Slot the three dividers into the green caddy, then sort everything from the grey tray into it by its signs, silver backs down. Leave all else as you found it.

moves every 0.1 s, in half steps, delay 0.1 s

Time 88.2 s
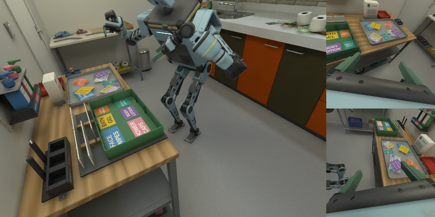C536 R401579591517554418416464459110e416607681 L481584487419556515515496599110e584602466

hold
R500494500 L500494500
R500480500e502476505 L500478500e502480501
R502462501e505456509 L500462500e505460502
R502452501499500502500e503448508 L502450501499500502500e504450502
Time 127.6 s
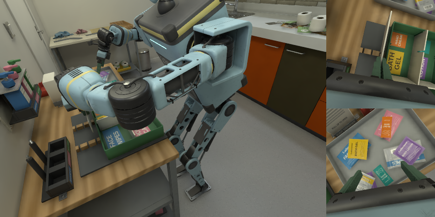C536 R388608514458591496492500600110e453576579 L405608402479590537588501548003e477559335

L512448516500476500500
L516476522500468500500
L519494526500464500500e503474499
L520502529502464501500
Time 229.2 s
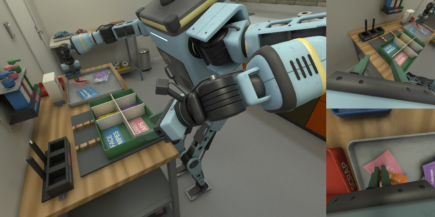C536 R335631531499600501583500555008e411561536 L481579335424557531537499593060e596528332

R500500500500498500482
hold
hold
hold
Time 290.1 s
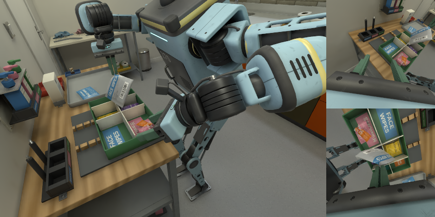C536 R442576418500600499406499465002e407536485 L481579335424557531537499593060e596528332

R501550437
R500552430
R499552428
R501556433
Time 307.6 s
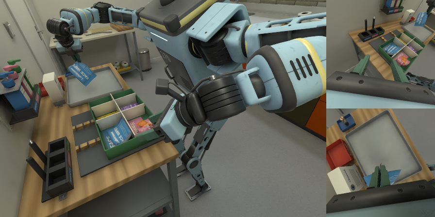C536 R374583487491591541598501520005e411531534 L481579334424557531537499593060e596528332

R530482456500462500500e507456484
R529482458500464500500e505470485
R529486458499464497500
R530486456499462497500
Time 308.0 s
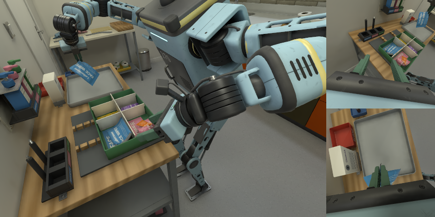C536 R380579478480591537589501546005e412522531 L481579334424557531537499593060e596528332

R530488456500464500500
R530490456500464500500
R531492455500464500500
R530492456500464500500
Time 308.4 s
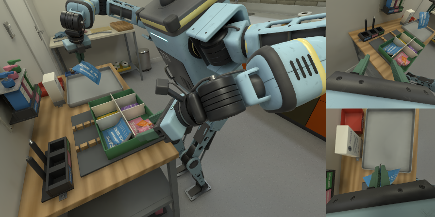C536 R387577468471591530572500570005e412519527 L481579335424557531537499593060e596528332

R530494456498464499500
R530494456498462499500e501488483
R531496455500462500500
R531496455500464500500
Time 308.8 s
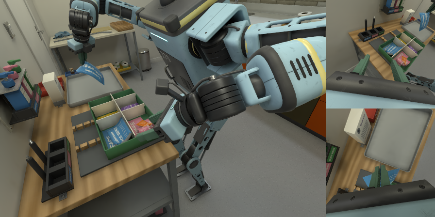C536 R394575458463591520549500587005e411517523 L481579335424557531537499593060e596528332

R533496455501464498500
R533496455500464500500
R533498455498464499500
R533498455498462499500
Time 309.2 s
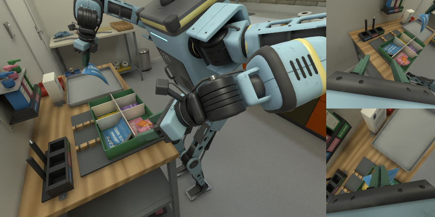C536 R401574448459590510523500597005e411516517 L481579334424557531537499593060e596528332

R533498455500462500500e501492478
R533500455500464500500e498500475
R533498455500464500500e493512475
R533500455500464500500e495506476
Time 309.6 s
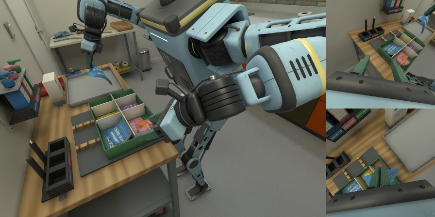C536 R408574437458590498494500600005e410516512 L481579335424557531537499593060e596528332

R533500455498464499500
R535500454499462497500
R535502454501462498500
R534500456500464500500
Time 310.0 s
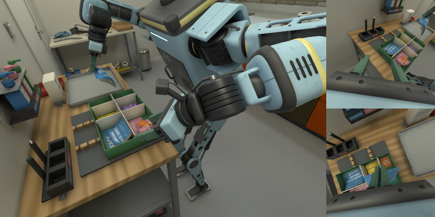C536 R415574427460591486466500594005e410517507 L481579335424557531537499593060e596528332

R534500456498464499500
R534500456498464499500
R534502456500464500500e502502470
R537502455500462500500e504498471
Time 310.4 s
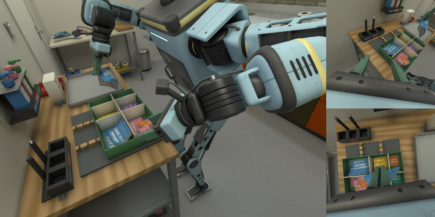C536 R423574417466591475442500581005e409518500 L481579335424557531537499593060e596528332

R537502455500462500500
R536500457497464501500
R536502457498464499500
R533502460500466500500
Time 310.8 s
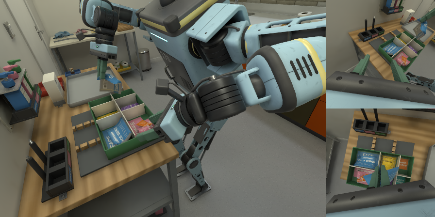C536 R431574407474590466421500561005e410519494 L481579334424557531537499593060e596528332

R519500476500480500500
hold
hold
R499500502500500500500
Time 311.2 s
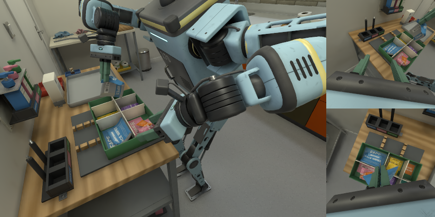C536 R436575402480591463412500548005e410521489 L481579334424557531537499593060e596528332

hold
R504500495500496500500
R517502481500482500500
R527502468500472500500
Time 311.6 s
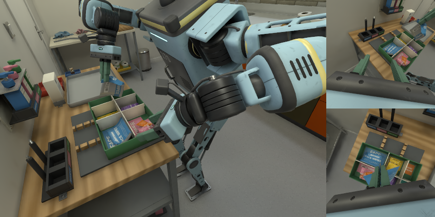C536 R436575401480591462411500546005e410521489 L481579334424557531537499593060e596528332

R526502470500474500500
R518500479500482500500
R508500491
hold
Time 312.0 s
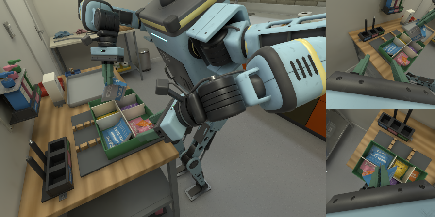C536 R441575395487591460405499530005e411523485 L481579334424557531537499593060e596528332

hold
hold
hold
hold
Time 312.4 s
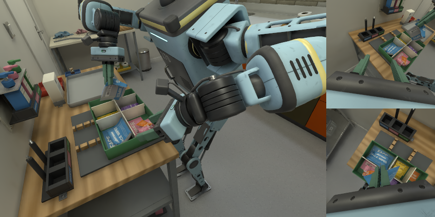C536 R441575395487591460404500529005e411523484 L481579335424557531537499593060e596528332

hold
hold
hold
hold
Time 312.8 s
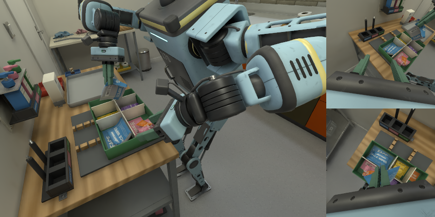C536 R441575395487591460404500529005e411523484 L481579335424557531537499593060e596528332

hold
hold
hold
hold
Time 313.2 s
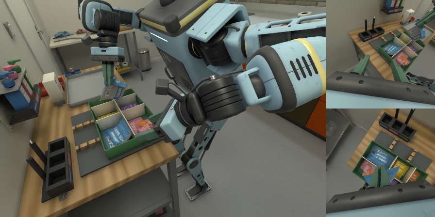C536 R441575395487591460404500529005e411523484 L481579335424557531537499593060e596528332

hold
hold
hold
hold
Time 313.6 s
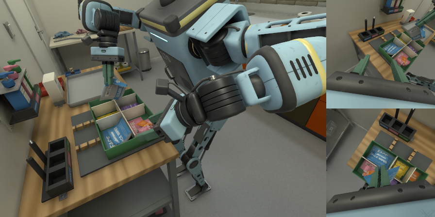C536 R441575395487591460404500529005e411523484 L481579335424557531537499593060e596528332

hold
hold
hold
hold
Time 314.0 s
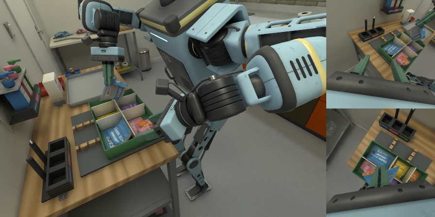C536 R441575395487591460404500529005e411523484 L481579335424557531537499593060e596528332

hold
hold
hold
hold
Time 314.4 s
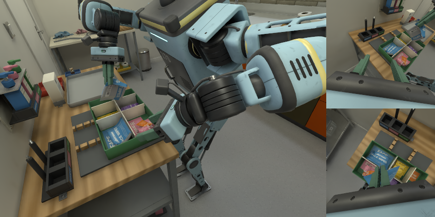C536 R441575395487591460404500529005e411523484 L481579335424557531537499593060e596528332

hold
hold
hold
hold
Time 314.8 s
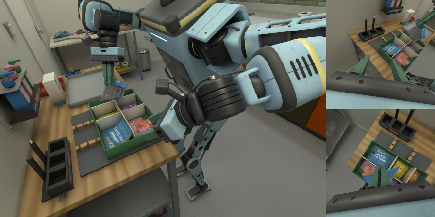C536 R441575395487591460404500529005e411523484 L481579335424557531537499593060e596528332

hold
hold
hold
hold
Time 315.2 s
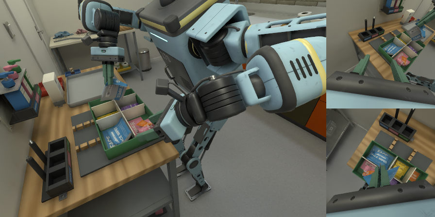C536 R441575395487591460404500529005e411523484 L481579335424557531537499593060e596528332

hold
hold
hold
hold
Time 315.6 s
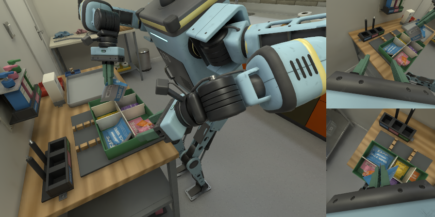C536 R441575395487591460404500529005e411523484 L481579335424557531537499593060e596528332

hold
hold
hold
hold
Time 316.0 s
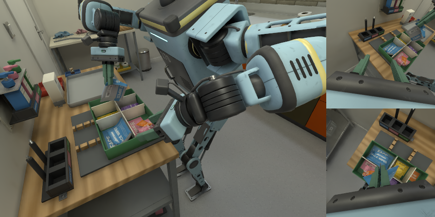C536 R441575395487591460404500529005e411523484 L481579335424557531537499593060e596528332

hold
hold
hold
hold
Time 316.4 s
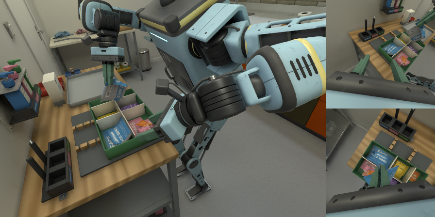C536 R441575395487591460404500529005e411523484 L481579335424557531537499593060e596528332

hold
hold
hold
hold
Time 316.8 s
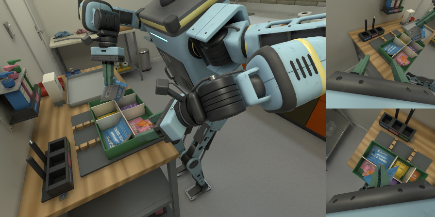C536 R441575395487591460404500529005e411523484 L481579335424557531537499593060e596528332

hold
hold
hold
hold
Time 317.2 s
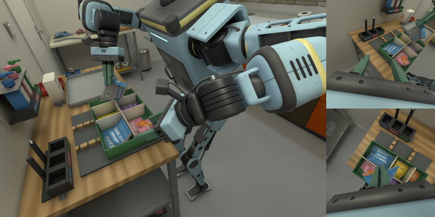C536 R441575395487591460404500529005e411523484 L481579335424557531537499593060e596528332

hold
hold
hold
hold
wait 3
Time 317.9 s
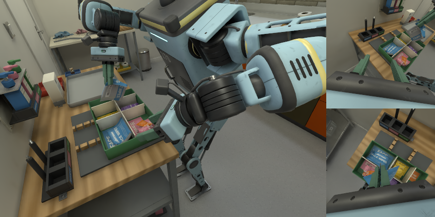C536 R441575395487591460404500529005e411523484 L481579335424557531537499593060e596528332

hold
hold
hold
hold
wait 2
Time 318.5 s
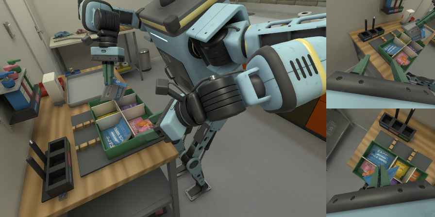C536 R441575395487591460404500529005e411523484 L481579335424557531537499593060e596528332

hold
hold
hold
hold
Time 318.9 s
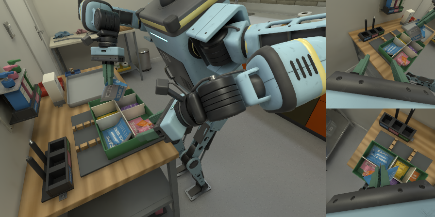C536 R441575395487591460404500529005e411523484 L481579335424557531537499593060e596528332

hold
hold
hold
hold
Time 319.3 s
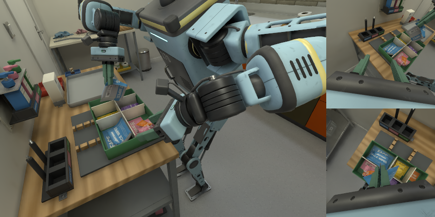C536 R441575395487591460404500529005e411523484 L481579335424557531537499593060e596528332

hold
hold
hold
hold
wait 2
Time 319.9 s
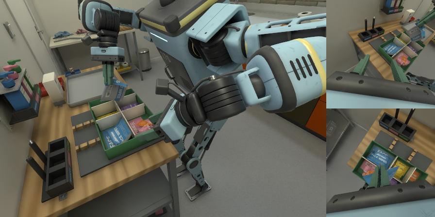C536 R441575395487591460404500529005e411523484 L481579335424557531537499593060e596528332

hold
hold
hold
hold
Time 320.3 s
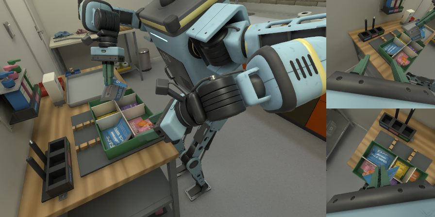C536 R441575395487591460404500529005e411523484 L481579335424557531537499593060e596528332

hold
hold
hold
hold
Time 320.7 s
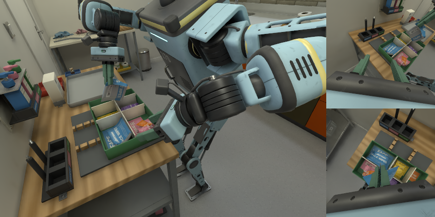C536 R441575395487591460404500529005e411523484 L481579335424557531537499593060e596528332

hold
hold
hold
hold
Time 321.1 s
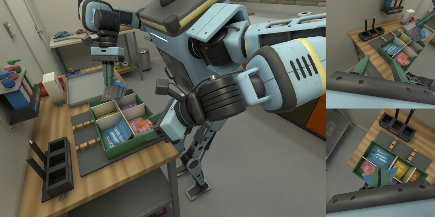C536 R441575395487591460404500529005e411523484 L481579335424557531537499593060e596528332

hold
hold
hold
hold
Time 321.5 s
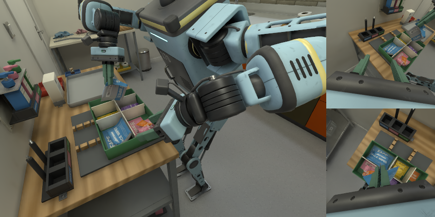C536 R441575395487591460404500529005e411523484 L481579335424557531537499593060e596528332

hold
hold
hold
hold
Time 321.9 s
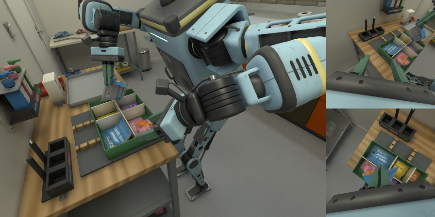C536 R441575395487591460404500529005e411523484 L481579335424557531537499593060e596528332

hold
hold
hold
hold
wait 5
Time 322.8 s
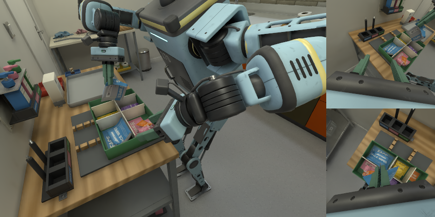C536 R441575395487591460404500529005e411523484 L481579335424557531537499593060e596528332

hold
hold
hold
hold
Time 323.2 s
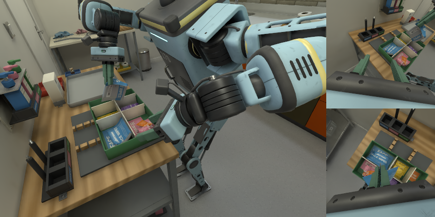C536 R441575395487591460404500529004e411523484 L481579335424557531537499593060e596528332

hold
hold
hold
hold
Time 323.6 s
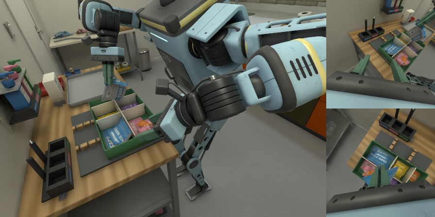C536 R441575395487591460404500529004e411523484 L481579335424557531537499593060e596528332

hold
R502518496
R501542492500504500500
R500562485500506500500e498526480
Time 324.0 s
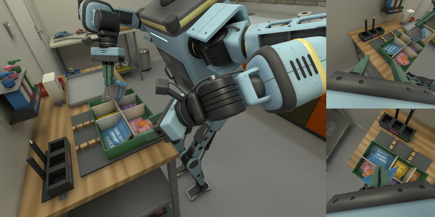C536 R441577395487591460404500529005e410524484 L481579335424557531537499593060e596528332

R498572480498506499500e500530474 Le500496500
R499572467
R499564454499502502500
R499562447
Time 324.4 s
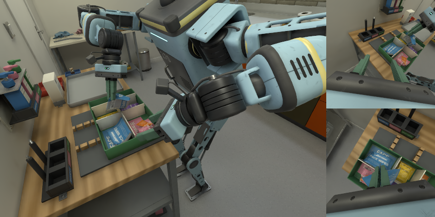C536 R441591390486590459406500533005e411530478 L481579335424557531537499593060e596527333

R500554445
R500550445
R499544447
R498540449
